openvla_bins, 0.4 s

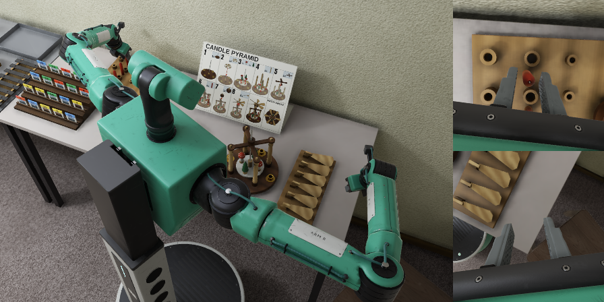R 431 121 1528, -9 27 96, 98 -17 14, 40. L -483 -449 2202, 19 34 92, 86 39 -33, 30. Base. Camera 1473, -1 -64 -77

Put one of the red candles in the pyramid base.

128 128 128 128 128 128 92 127 129 128 128 128 128 10 128 128 128
